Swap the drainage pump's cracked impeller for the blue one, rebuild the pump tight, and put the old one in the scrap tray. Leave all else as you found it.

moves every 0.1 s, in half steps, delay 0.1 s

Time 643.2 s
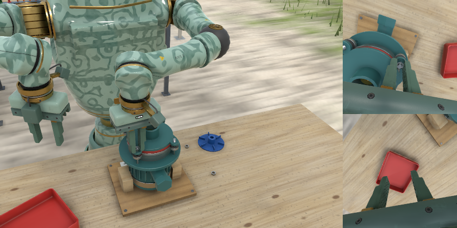C535 R428619391500600500599500484042e359564413 L478631400500600500410500456012e526580453

L503496501498384501500
L503496501498386501500
L503496501498388501500
L503496501499386503500
L503496501501386502500e491458503
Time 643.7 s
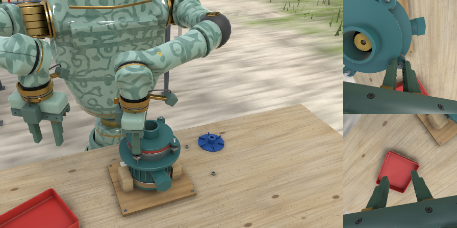C535 R428619391500600500599500484042e359564413 L477631399500600500508500400012e526571453

L503496501500386500500
L503496501500388500500
L501496502500388500500
L501496504500384500500
L501496504498386501500
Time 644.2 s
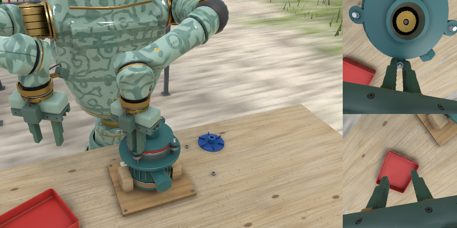C535 R428619391500600500599500484042e359565413 L478631399500600500592500461012e523562454

L501496504498386501500e489476504
L501496504500388500500e494490502
L501496504501386502500e499498498
L501494504499384503500e504500499
L501496502499386503500e503498501
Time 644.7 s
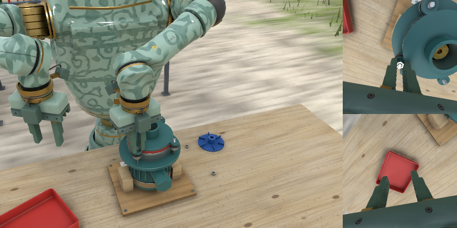C535 R428619391500600501599500484042e359565413 L478631399500600500584500555012e521557455

L501496502499386503500e497496499
L501496502500412500500
L501496502500458500500
L501496502500490500500
hold
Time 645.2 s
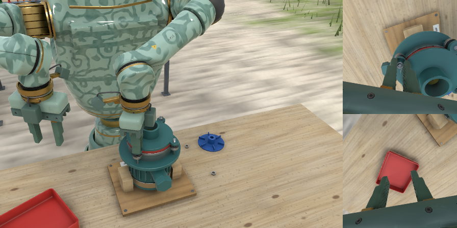C535 R428619391500600500599500484042e359564413 L478631399500600500515500599012e520556455

hold
L501496502500500500514
hold
hold
hold
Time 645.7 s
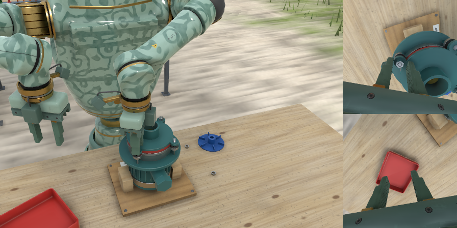C535 R428619391500600500599500484042e359564413 L478631400500600500514500599026e520556455

L498500501500526500500
L498500501500572500500
L501498502499604498500
L501500502499614498500
L501500502501616497500
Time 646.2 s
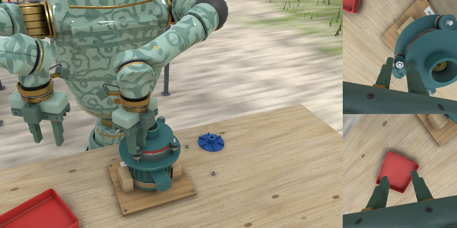C535 R428619391500600500599500484042e359564413 L478631399500600500566500575026e522560455

L501500502501614497500
L500500500502614499500
L500500500502614499500
L499500503499614498500
L499500503499614498500
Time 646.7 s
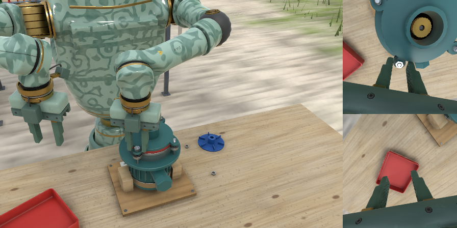C535 R428619391500600500599500484042e359564413 L478631399500600500597500476026e526570453

L501498502501616497500
L500498500501614497500
L500500500500614500500
L501500502500614500500
L499500503501612497500
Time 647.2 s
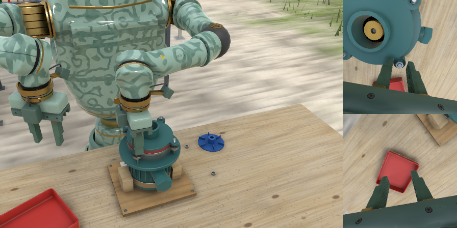C535 R428619391500600500599500484042e359564413 L478631399500600500523500403026e527579453

L498500501501612497500
L498500501499614498500
L501500502499614498500
L501498502500614500500
L499498503502616499500
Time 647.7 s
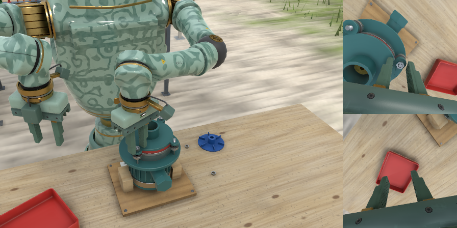C535 R428619391500600500599500484042e359564413 L478631400500600500424500435026e525587453

L501500502499614498500
L500500500499614498500
L498500501501614497500
L499500503501614497500
L501500502500586500500e498512501
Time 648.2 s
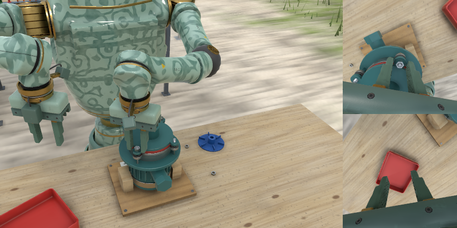C535 R428619391500600500599500484042e359564413 L478631400501600500407500537026e522594453

L500498500500542500500
L500498500
hold
hold
L501498502500498500474
